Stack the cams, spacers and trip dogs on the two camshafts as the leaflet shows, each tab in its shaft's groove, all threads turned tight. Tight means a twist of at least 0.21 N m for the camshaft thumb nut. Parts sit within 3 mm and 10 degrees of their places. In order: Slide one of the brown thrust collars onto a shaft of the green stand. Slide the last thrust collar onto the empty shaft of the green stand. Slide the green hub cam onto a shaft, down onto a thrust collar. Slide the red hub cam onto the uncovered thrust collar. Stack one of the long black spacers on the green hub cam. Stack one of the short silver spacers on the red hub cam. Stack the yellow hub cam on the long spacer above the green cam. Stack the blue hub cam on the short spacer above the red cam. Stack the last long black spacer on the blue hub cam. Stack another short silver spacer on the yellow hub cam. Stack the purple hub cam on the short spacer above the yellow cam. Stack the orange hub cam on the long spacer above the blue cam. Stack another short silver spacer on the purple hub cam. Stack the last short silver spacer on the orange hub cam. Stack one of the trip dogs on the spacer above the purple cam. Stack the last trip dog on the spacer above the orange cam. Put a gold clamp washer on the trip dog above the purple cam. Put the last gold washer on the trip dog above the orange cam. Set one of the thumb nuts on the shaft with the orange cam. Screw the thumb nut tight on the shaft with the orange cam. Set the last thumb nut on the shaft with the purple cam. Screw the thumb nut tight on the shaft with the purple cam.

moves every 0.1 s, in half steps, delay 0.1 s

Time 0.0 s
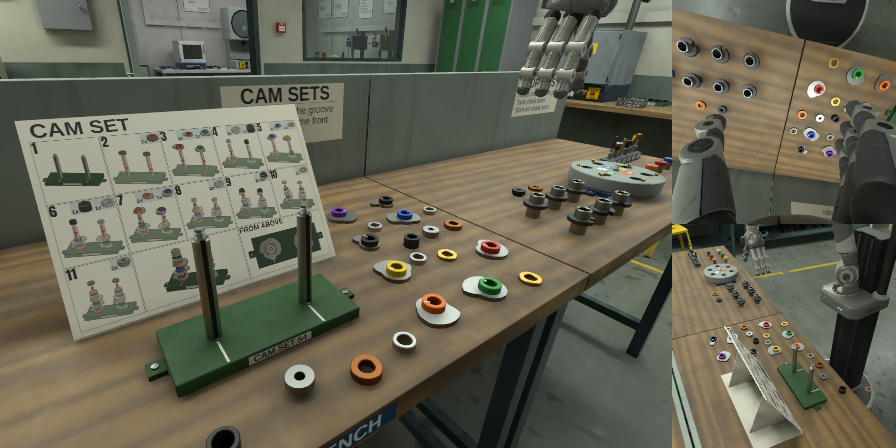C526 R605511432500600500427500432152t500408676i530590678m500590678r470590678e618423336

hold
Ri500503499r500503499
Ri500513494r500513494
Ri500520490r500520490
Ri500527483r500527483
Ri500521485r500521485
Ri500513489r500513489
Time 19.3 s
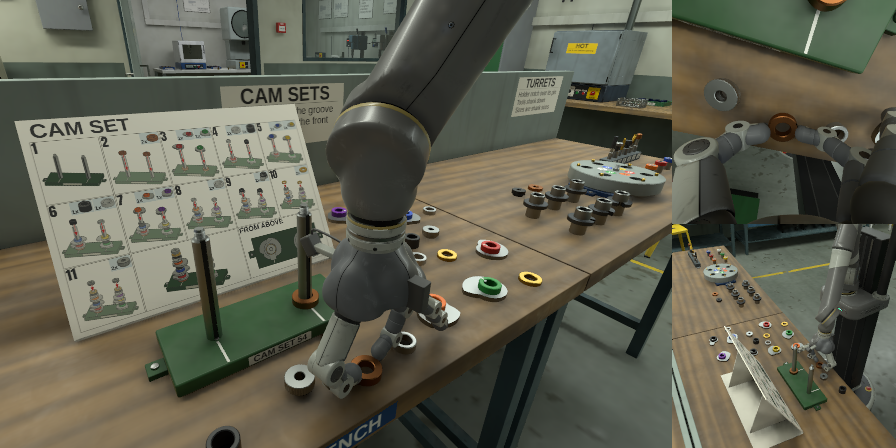C526 R511587334501600501569499572030t500471658i530621660m500524660r470621660e565436321

Rt500506498i500492506m500492497r500492506
Ri500492506r500492506
Ri500492505r500492505
Ri500492505r500492505
R500496500i500492505r500492505
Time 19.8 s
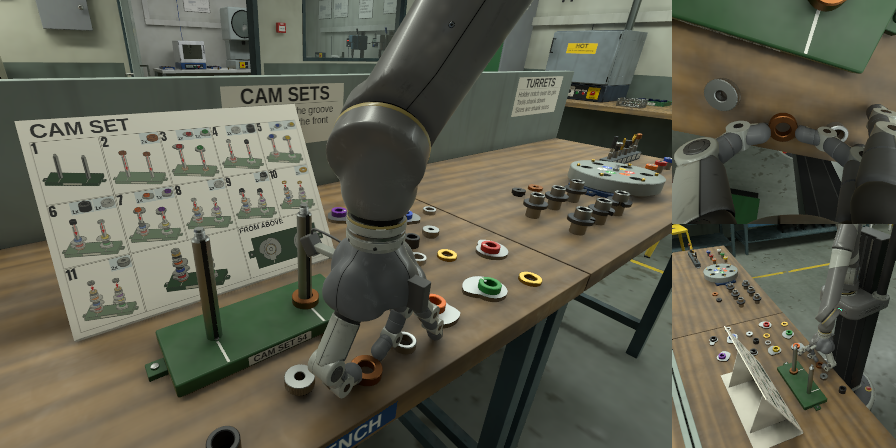C526 R511587334501600501569499572030t500471658i530608669m500524660r470608669e565436321

R500480500i500492505r500492505
R500458500i500492504r500492504
R500426500
R500398500
R500382500i500497501m500491496r500497501
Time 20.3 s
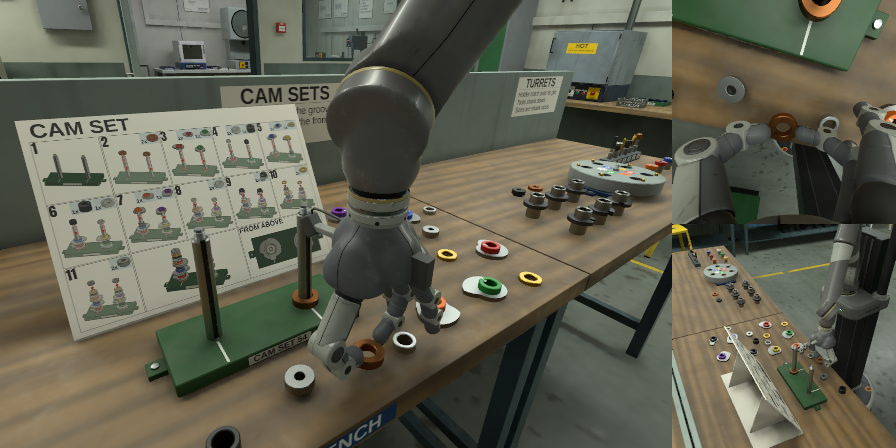C526 R511575334501600501569499572030t500471658i530597675m500524660r470597675e576430318

R494374502
R477374507
R459384510499494498500
R445412512499470498500
R437438514500442500500
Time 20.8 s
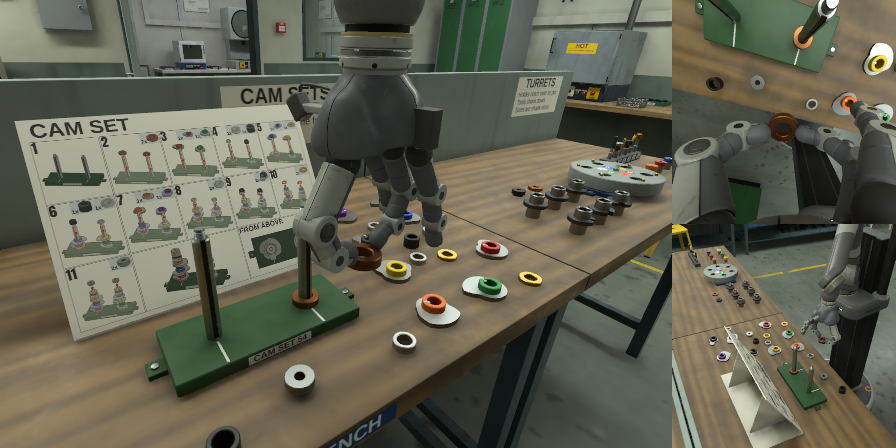C526 R505542335501600501566499575030t500471658i530595676m500524660r470595676e588425316

R439460513500424500500
R447474511500416500500
R453484510500412500500
R457488508500410500500
R457488508500410500500
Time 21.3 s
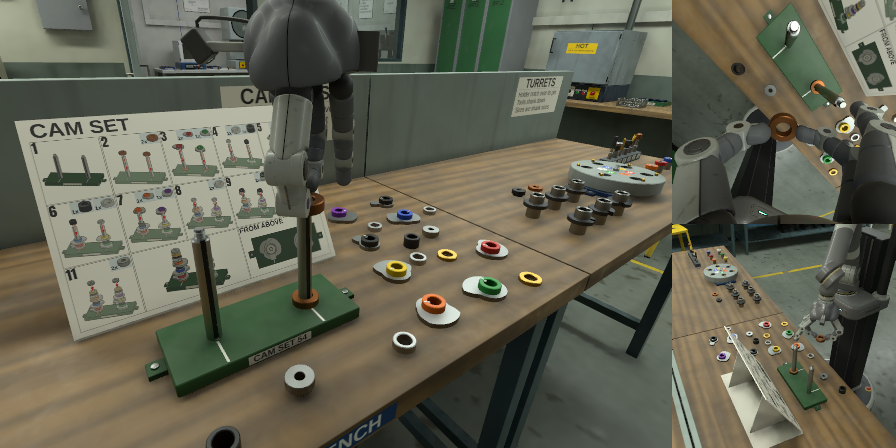C526 R489533338500600502486499599030t500471658i530595676m500524660r470595676e579428320

R457488510500410500500
R457490510500412500500
R457490508499412502500
R455490509499412502500
R453490510500412500500
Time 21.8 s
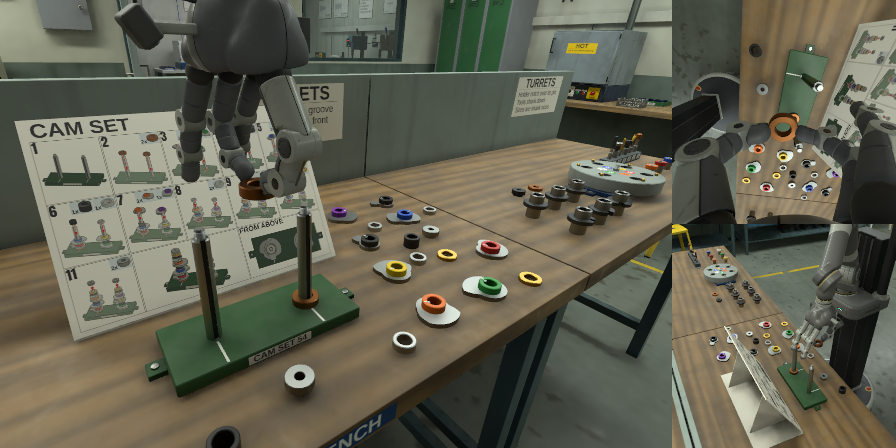C526 R478530340499600501421499561030t500471658i530595676m500524660r470595676e571433326

R449492511500416500500
R447494511500424500500
R453500510501448502500
R463506509501474502500
R480504504
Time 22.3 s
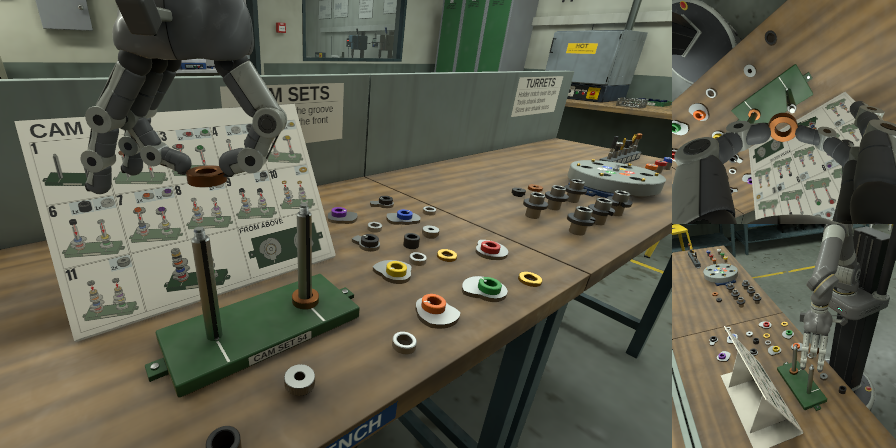C526 R464530343499600500400499500030t500471658i530595676m500524660r470595676e560442332

R494502502500498500500
hold
hold
R498522501
R498546499
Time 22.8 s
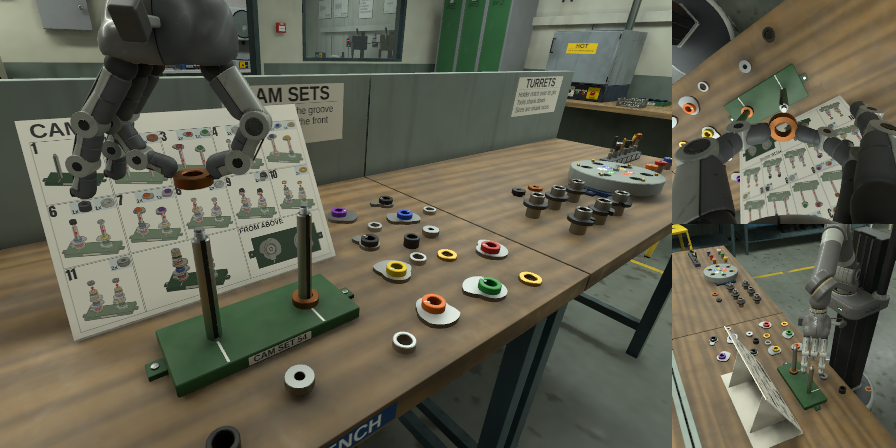C526 R462531344499600500400499498030t500471658i530595676m500524660r470595676e559443332

R498554501
R500546500
R502532499
R502522499
R500518500
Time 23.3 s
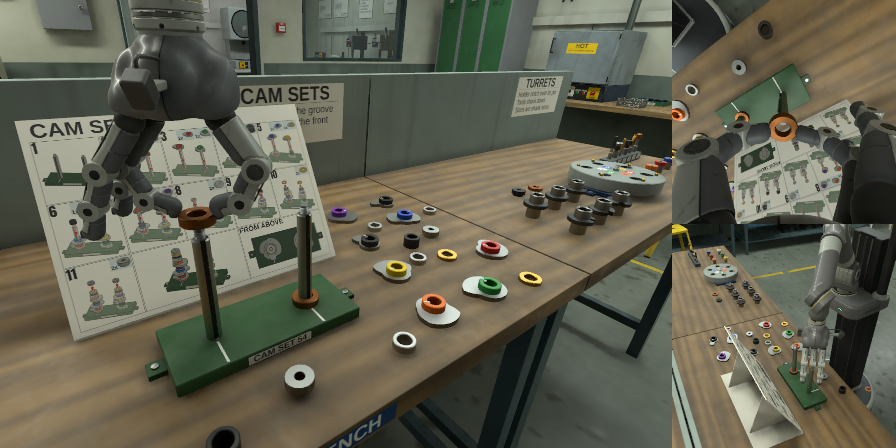C526 R462543343499600500400499498030t500471658i530595676m500524660r470595676e557445333

R500516500
R500514500
R500514500
R502516499
R502518499
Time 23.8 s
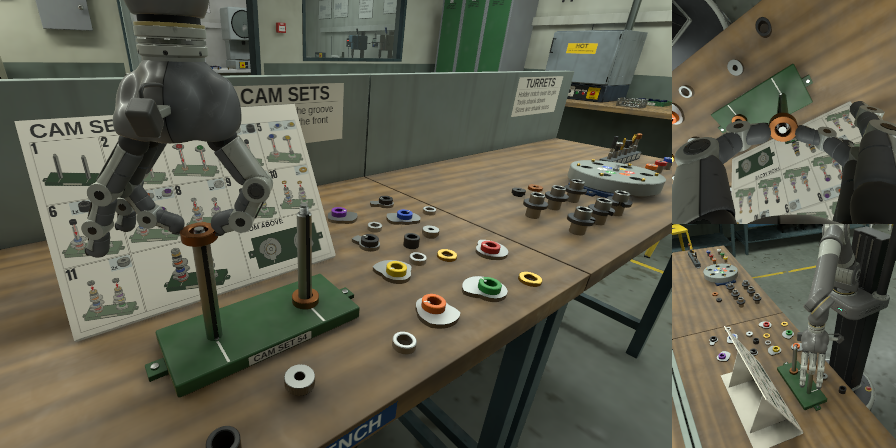C526 R462548343499600500400499498030t500471658i530595676m500524660r470595676e556446334

R500524500504500501500
R500530500513500502500
R499538498523500502500
R499542498530500502500
R501544498534500503500
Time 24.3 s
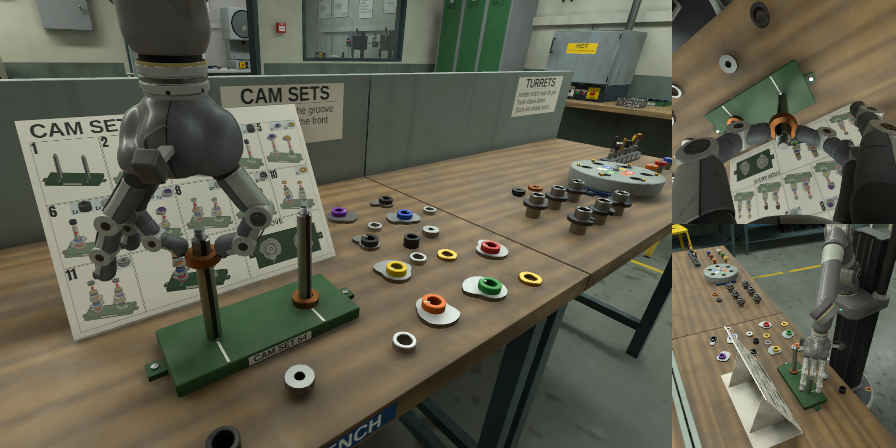C526 R462556343498599512400498498030t500471658i530595676m500524660r470595676e553447328

R501544498536500502500
R501544498535500500500
R499546498532498501500
R499554498525498501500e471526465
R501560498517500501500
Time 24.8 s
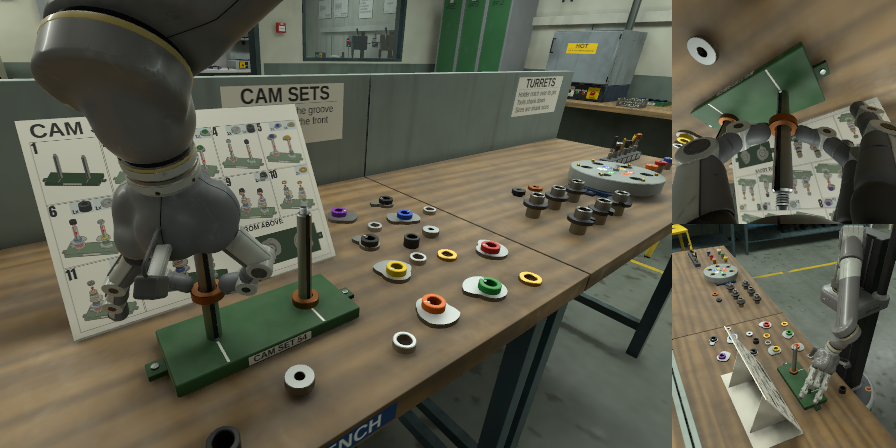C526 R462569343496591542400498496030t500471658i530595676m500524660r470595676e546452315

R500556500509500502500
R500542500
R500528500
R500520500
R500510500
